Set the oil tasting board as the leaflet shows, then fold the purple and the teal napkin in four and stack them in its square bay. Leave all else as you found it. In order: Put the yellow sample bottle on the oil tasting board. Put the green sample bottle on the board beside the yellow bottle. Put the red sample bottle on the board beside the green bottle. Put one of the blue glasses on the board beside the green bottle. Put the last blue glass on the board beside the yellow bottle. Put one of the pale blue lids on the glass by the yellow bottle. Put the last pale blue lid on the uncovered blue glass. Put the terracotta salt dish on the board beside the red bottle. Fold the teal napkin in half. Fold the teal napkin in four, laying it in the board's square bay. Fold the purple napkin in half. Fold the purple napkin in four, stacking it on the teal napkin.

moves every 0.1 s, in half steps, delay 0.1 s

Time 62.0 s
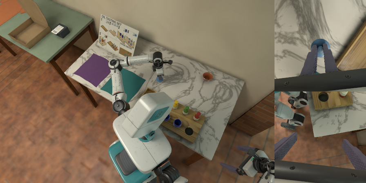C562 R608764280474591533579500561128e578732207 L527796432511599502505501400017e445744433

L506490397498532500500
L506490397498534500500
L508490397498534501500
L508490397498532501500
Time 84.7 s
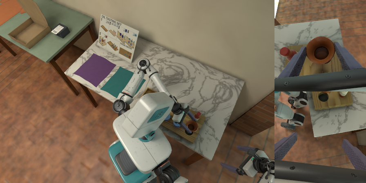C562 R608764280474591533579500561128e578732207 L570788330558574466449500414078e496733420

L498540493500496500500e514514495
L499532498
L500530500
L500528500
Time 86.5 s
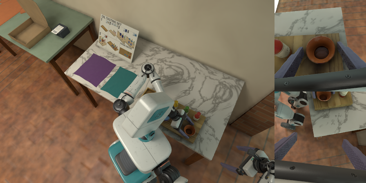C562 R608764280474591534579500561128e578732207 L570805329559574468452500412094e502744419

L500466500e494468499
L497444505501502502500
L495428511503502505500
L495418519505504505500
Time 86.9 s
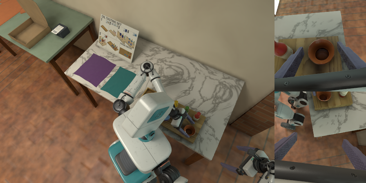C562 R608764280474591534579500561128e578732207 L570798329558575468452500412094e500738419

L493414527506506508500
L493414539506506510500
L490420551507506512500
L487438565507508514500
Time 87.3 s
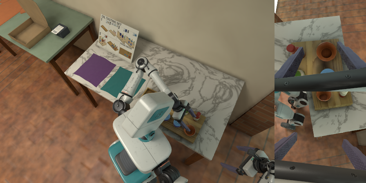C562 R608764280474591534579500561128e578732207 L568779336553579469448501414094e493728420

L483460578507508514500
L482480590507508512500
L481494596508508510500
L483502597508506510500e458510519
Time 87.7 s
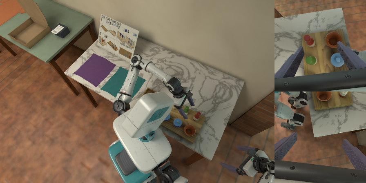C562 R608764280474591534579500561128e578732207 L565769353543585470443500418094e484728425

L484502591508506510500
L486502577506504510500
L490502559504502507500
L493502537505502503500
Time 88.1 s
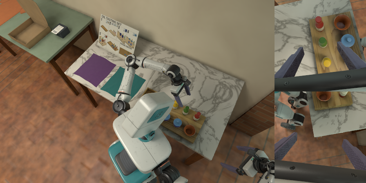C562 R608764280474591534579500561128e578732207 L561769372535589472439499420094e476731428

hold
hold
hold
B498500499
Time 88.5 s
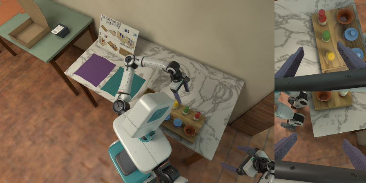C562 R608764280474591534579500561128e578732207 L560769377534591474439500421094e475731429

B491500494
B481500488
L499498498500500500500 B470500482
B461501477
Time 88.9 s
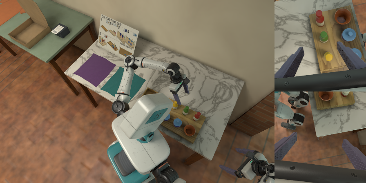C562 R605764276475591534580500559128e572732203 L559769374533591473437500422094e474731427

B454502471
R499498498 B448502467
B442502464
L500498498 B437502461
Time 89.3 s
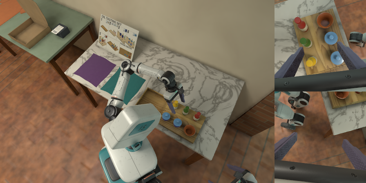C562 R585764255478591536585500552128e546732186 L547769356530591471431500428094e468731417

B435502459
B435502459
B435502460
B437503461
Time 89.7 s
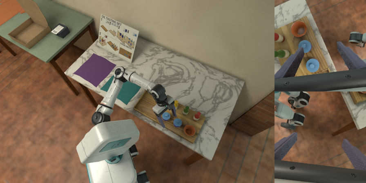C562 R553764227483591539591500541128e506732164 L529769333527591467422500437094e458731403

B440503462
B445502465
B452501470
B460501475
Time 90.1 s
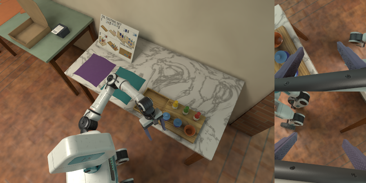C562 R520764206488591540595500530128e466732148 L508769314523591464415500447094e446731391

L501502502 B468501480
R501502502 B477500485
B486500491
R504502501
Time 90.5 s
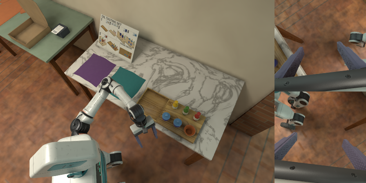C562 R501764196490591541597499524128e443732142 L496769304520591463412500452094e439731386

L501502502 B500500505
B501500512
B500500518
B500500524
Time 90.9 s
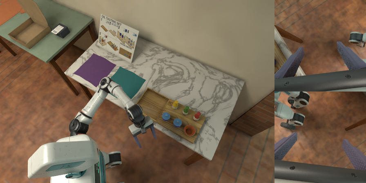C562 R501764197490591541597500525128e444732142 L495769305521591463413500451094e437731386

R500500502 B500500531
L500500502 B499500537
B499500543
B500500548
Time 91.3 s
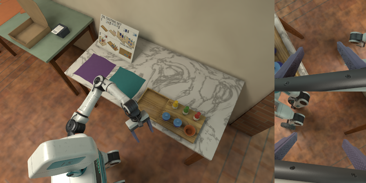C562 R507764208486591540594500534128e455732148 L491769315524591465418500443094e425731390

R502500500 B500500554
B500500559
B500500563
B500500567
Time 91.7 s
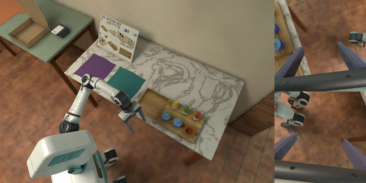C562 R515764229479591537587500549128e474731161 L481769332529591470428500430094e404731395

L500500502 B500500571
R500500502 B500500574
B500500577
B500500579
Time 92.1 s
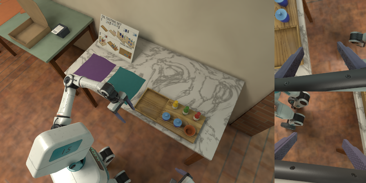C562 R520764257472591531574500567128e495731182 L464769350535591477445500416094e375731395

B500500580
B500500581
B500500582
B500500582
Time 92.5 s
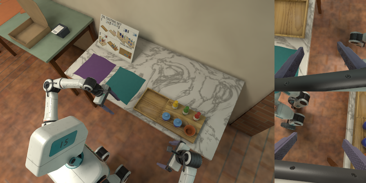C562 R518764290465591523555500583128e512731212 L441769367540591486468500405094e344731388

B500500581
B500500579
B500500578
B500500576
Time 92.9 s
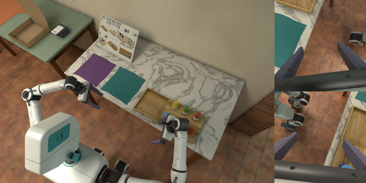C562 R508764322460591514533500595128e522731245 L414769377542591497492500400094e314731373

B500500573
B500500569
B500500565
B500500561
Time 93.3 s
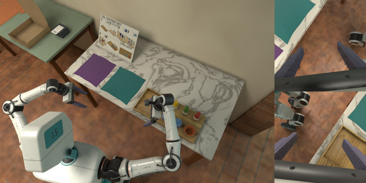C562 R492764348458591504510500599128e524731276 L388769380542591507515500401094e292731353

B500500556
B500500551
R502500499 L502500500 B500500546
B500500540
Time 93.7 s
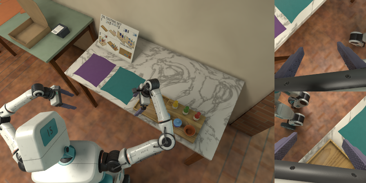C562 R476764365458591497492500600128e520731300 L368769378540591514533500405094e278731335

B500500534
B500500528
B500500521
L502500500 B500500514
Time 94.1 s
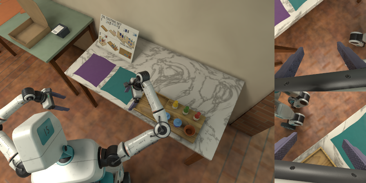C562 R464764374459591492481500598128e515732314 L356769375538591518543500410094e271731322

R502500499 B500500508
B502500500
B509500489
B520499476
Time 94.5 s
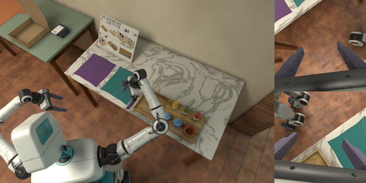C562 R462764376459591491479500598128e514732317 L353769374538591519545500411094e270731319

R501502502 L501502502 B532499464
L503502503 B542498453
B549498443
R502502500 B555497435
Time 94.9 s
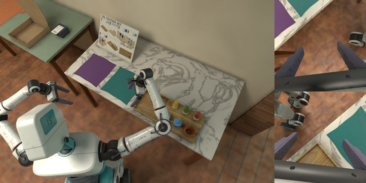C562 R472764380458591496489500599128e518732316 L364769390540591515536500407094e276731345

L502500500 B560496430
B562496427
B563496427
B561496429
